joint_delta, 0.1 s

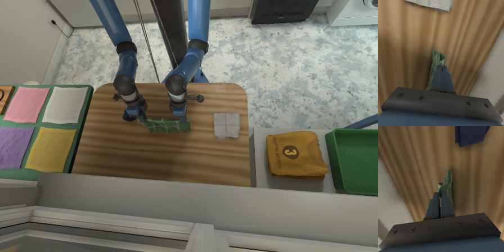R joints -21 15 104 -5 -104 -71, 541 -61 283, 28 1 -96, -96 0 -28, 8. L joints -11 12 108 -3 -105 -80, 541 138 282, 28 0 -96, 96 0 28, 2. Torso joints 673. Base. Camera 812 276 1028, -31 -14 -94, -8 99 -12

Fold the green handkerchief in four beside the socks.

R495483508494522504499 L497482508497522502499 B500500500
